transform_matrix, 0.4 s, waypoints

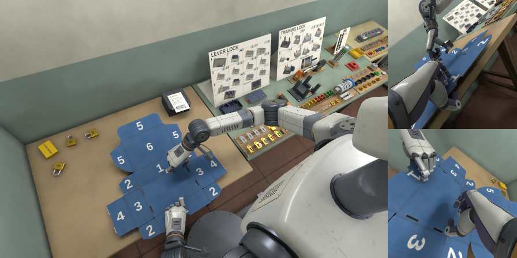R 420 45 50, -13 -2 -99, 21 98 -5, 19, tips 16 24 106, 17 71 106, 6 44 72, -10 40 64, -21 39 57. L 290 152 15, 30 -28 -91, -67 62 -41, 28, tips 16 -17 107, 16 -77 108, 6 -44 74, -10 -40 66, -21 -39 60. Base. Camera 197 306 934, 32 -43 -84, -67 -73 12
right matrix: -0.969 0.207 -0.132 0.420 0.211 0.977 -0.020 0.045 0.125 -0.048 -0.991 0.050; gripper: 0.019; thumb: 0.016 0.024 0.106; index: 0.017 0.071 0.106; middle: 0.006 0.044 0.072; ring: -0.010 0.040 0.064; little: -0.021 0.039 0.057
left matrix: -0.683 -0.666 0.301 0.290 -0.731 0.621 -0.284 0.152 0.003 -0.414 -0.910 0.015; gripper: 0.028; thumb: 0.016 -0.017 0.107; index: 0.016 -0.077 0.108; middle: 0.006 -0.044 0.074; ring: -0.010 -0.040 0.066; little: -0.021 -0.039 0.060
base: 0.000 0.000 0.000

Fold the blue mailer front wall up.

right matrix: -0.937 0.348 -0.023 0.386 0.349 0.937 -0.038 0.060 0.009 -0.043 -0.999 0.004; gripper: 0.028; thumb: 0.016 0.017 0.106; index: 0.016 0.077 0.107; middle: 0.006 0.044 0.074; ring: -0.010 0.040 0.066; little: -0.021 0.039 0.059
left matrix: -0.670 -0.676 0.306 0.290 -0.742 0.611 -0.275 0.152 0.000 -0.411 -0.911 0.006; gripper: 0.029
